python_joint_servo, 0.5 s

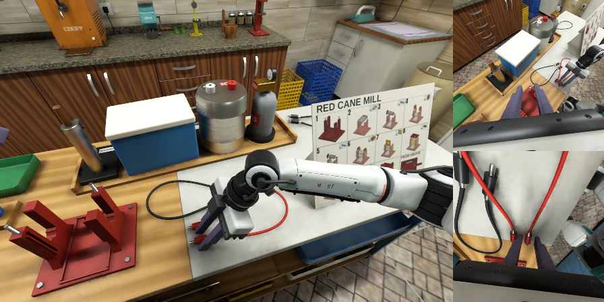R joints 62 30 -82 108 -101 63 151, 360 36 21, -10 50 -86, -98 -20 -1, 32. L joints 72 88 -36 116 -67 85 7, 413 328 340, 45 -40 -80, -49 -86 15, 32. Torso joints 332. Base. Head -5 44. Camera 152 -7 525, 72 -6 -70, -9 -100 0
right.servo_j([1.076, 0.526, -1.435, 1.885, -1.765, 1.105, 2.632])
right.gripper.move(0.032)
left.servo_j([1.248, 1.541, -0.629, 2.030, -1.178, 1.489, 0.120])
left.gripper.move(0.032)
torso.move(0.332)
base.move(0.000, 0.000, 0.000)
head.move(-0.087, 0.769)

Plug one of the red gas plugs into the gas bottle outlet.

right.servo_j([1.065, 0.524, -1.441, 1.876, -1.774, 1.096, 2.625])
head.move(-0.085, 0.769)
